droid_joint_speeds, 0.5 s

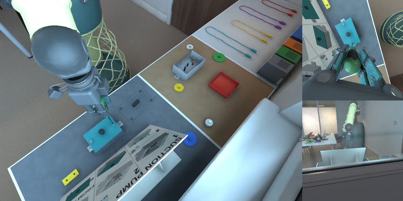R joints 147 -6 -25 104 24 -50 107, 710 -387 218, 0 0 -100, -62 78 0, 31. Torso joints 531. Camera 960 -454 645, -28 37 -89, 80 60 -1

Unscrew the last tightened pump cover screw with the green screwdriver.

[0.07, 0.21, 0.20, 0.01, -0.36, 0.10, -0.79, 0.81, -0.001]
